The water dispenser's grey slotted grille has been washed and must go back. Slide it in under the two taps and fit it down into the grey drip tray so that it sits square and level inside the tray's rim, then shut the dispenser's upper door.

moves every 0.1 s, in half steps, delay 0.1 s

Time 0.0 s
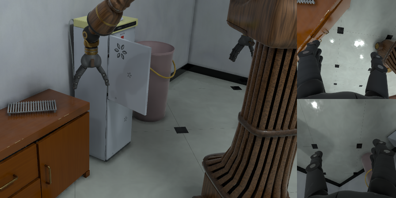C525 R660659775500600500404500474126t500425645i523574647m500574647r477574647e683602692 L445657628500600500597500526126t500576645i523426647m500426647r477426647e496540592

hold
Li500498499r500498499
Li500490495r500490495
Li500486493r500486493
Li500480489r500480489
Li500485491r500485491
Li500487491r500487491
Li500491493r500491493
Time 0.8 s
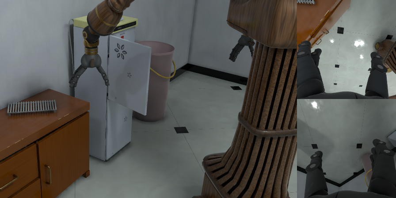C525 R660659775500600500404500474126t500425645i523574647m500574647r477574647e683602692 L445657628500600500597500526126t500576645i523406636m500426647r477406636e496540592

hold
Lt500499500m500501500
L489492505501496502500t500491500m500509500
L471482517505490506500t500488500m500512500
L451470527509484509500t500489500m500511500
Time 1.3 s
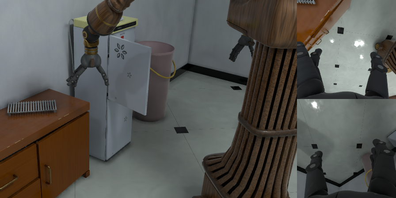C525 R660660775500600500404500474126t500425645i523574647m500574647r477574647e683602692 L444656629499600501596501528121t500571646i523398630m500432647r477398630e496540593

L438462536511480512500t500491499m500511499
L431454540514478513500t500493500m500511500
L426450540514476515500t500494500m500504500
L425446538515474517500t500494500m500504500
L427444537515474517500t500498500m500502500
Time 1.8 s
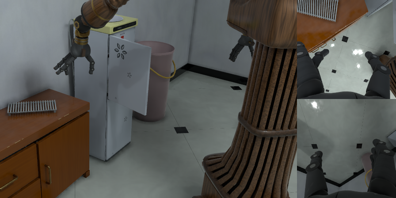C525 R660660775500600500404500474126t500425645i523574647m500574647r477574647e683602692 L425644640486598511588507548095t500558646i523398630m500446647r477398630e495540596

L429440536515476517500t500496501i500501500m500516500r500501500
L431440536517476516500t500500499i500499499m500502500r500499499
L431438533518474518500t500497499
L433436532518474518500t500497499i500496496m500494500r500496496
L434432529519476519500i500497497
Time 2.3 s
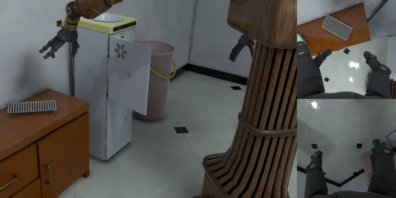C525 R660660775500600500404500474126t500425645i523574647m500574647r477574647e683602692 L406627650467592520572510569086t500555645i523400631m500451647r477400631e494541600

L438434527521476519500i500497497r500497497
L439432527520476517500i500498498r500498498
L441432526520476517500
L444434522520478517500
L449438519520478517500
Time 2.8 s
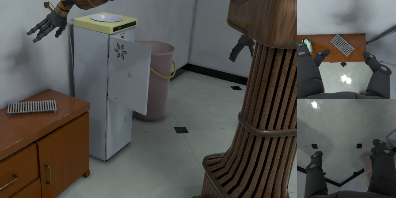C525 R660660775500600500404500474126t500425645i523574647m500574647r477574647e683602692 L388608657448581527553506585086t500553645i523401632m500449647r477401632e493542604

L461448516516482514500
L471462510511488512500
L483476506506494508500
L490488503504496503500
hold
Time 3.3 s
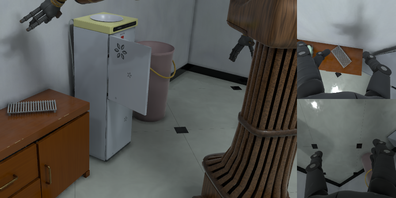C525 R660660775500600500404500474126t500425645i523574647m500574647r477574647e683602692 L380597661437572529542500591086t500553645i523401632m500449647r477401632e493543607

L500498500501500502500
L500498500
hold
hold
hold
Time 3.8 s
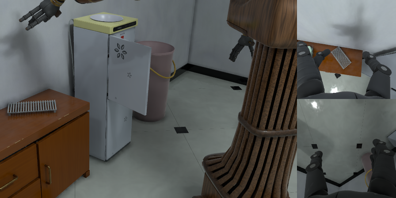C525 R660660775500600500404500474126t500425645i523574647m500574647r477574647e683602692 L379597661437572529541500591086t500553645i523401632m500449647r477401632e493543607

L500502500
R500506500e500508500 L502506499e500508500
R500514500e500516500 L502514499e499514498
R500520500e500522500 L500520500e500522500
R500526500e500528500 L500526500e500528500
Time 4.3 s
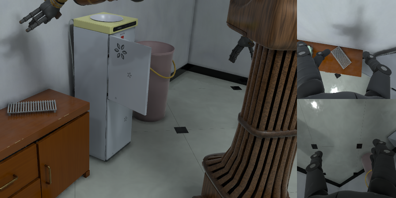C525 R660662775500600500404500474126t500425645i523574647m500574647r477574647e683605692 L379600661437572529541500591086t500553645i523401632m500449647r477401632e493546607

R500532500e500534500 L500532500e500534500
R502538499e500540500 L500538500e500540500
R502544499e500542500 L500544500e501546502
R500552500e500542500 L500550500e502550504
R500550500e500542500 L500550500e502548504
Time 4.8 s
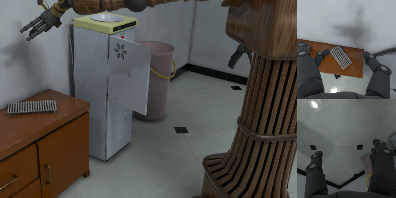C525 R660674775500600500404500474126t500425645i523574647m500574647r477574647e683616692 L379612661437572529541500591086t500553645i523401632m500449647r477401632e493558608

R500542500e500542500 L500544500e501544502
R500540500e500542500 L500540500e500542500
R500540500e500542500 L502538499e500540500
R499540498e499542498 L500540500e500540500
R499542498e499542498 L499540498e501542502
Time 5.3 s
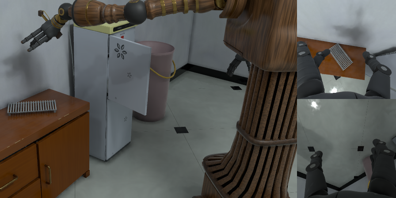C525 R660686775500600500404500474126t500425645i523574647m500574647r477574647e683628692 L379624661437572529541500591086t500553645i523401632m500449647r477401632e493570608

R500540500e500542500 L500540500e500540500
R500540500e500542500 L500540500e500540500
R502542499e500542500 L500542500e500542500
R502542499e500542500 L502540499e500540500
R500538500e500540500 L500538500e499538498
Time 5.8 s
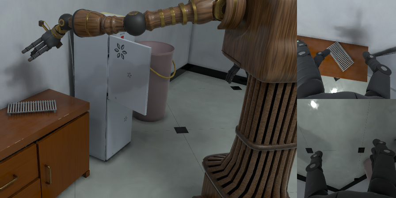C525 R660698775500600500404500474126t500425645i523574647m500574647r477574647e683639692 L379636661437572529541500591086t500553645i523401632m500449647r477401632e493581608

R500536500e500540500 L500536500e500538500
R500540500e500540500 L500540500e501542502
R500542500e500540500 L500540500e500542500
R500540500e500540500 L500540500e500540500
R500536500e500540500 L500538500e499538498
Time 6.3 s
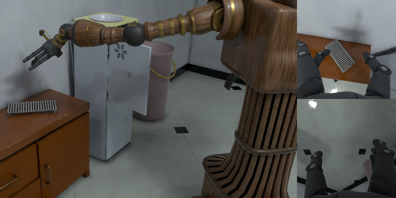C525 R660709775500600500404500474126t500425645i523574647m500574647r477574647e683650692 L379647661437572529541500591086t500553645i523401632m500449647r477401632e493593608

R500536500e500540500 L502538499e499538498
R500542500e500540500 L502540499e500540500
R500540500e500540500 L499540498e501540502
R500538500e500540500 L500538500e500540500
R500540500e500540500 L500538500e500540500
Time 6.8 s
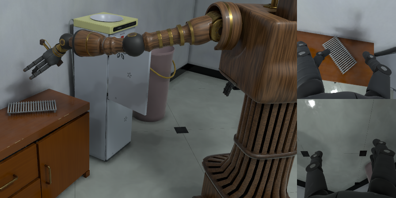C525 R660719775500600500404500474126t500425645i523574647m500574647r477574647e683659692 L379657661437572529541500591086t500553645i523401632m500449647r477401632e493601608

R502538499e500540500 L500538500e500540500
R500538500e500540500 L500540500e500540500
R500540500e500540500 L500540500e500540500
R500540500e500540500 L500540500e500540500
R500538500e500540500 L500538500e500538500
